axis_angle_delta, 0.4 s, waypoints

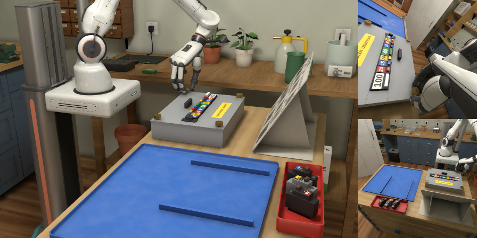R 407 167 94, -1 1 -100, -52 -85 0, 27, tips 21 41 176, 33 90 178, 8 89 177, -14 59 80, -31 59 72. Base. Camera 950 -1406 599, -32 87 -36, 94 34 -2

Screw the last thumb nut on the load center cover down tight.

position: 0.1 0.0 0.0; rotation: 0.00 -0.01 1.00 48.4; gripper: 2.6; thumb: 0.0 0.2 0.0; index: 0.0 0.1 0.0; middle: 0.0 -0.1 0.0; ring: 0.0 0.0 0.0; little: 0.1 -0.1 0.1
base: 0.0 0.0 0.0
